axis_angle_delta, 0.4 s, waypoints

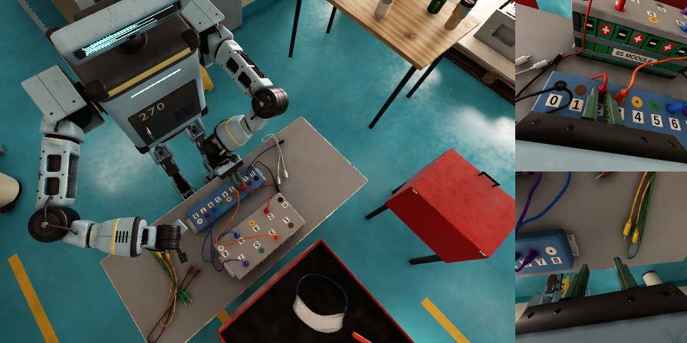R 407 -252 111, -28 -4 -96, 14 -99 0, 46. L 396 76 63, 79 0 -61, 1 -100 0, 11. Base. Camera 734 -132 1149, -29 26 -92, 63 77 2

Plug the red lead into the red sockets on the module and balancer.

right position: 2.4 -7.2 -3.9; rotation: 0.00 0.83 -0.56 28.3; gripper: 5.0
left position: -0.1 0.1 -0.3; rotation: 0.06 1.00 -0.05 1.2; gripper: 0.0
base: 0.0 0.0 0.0
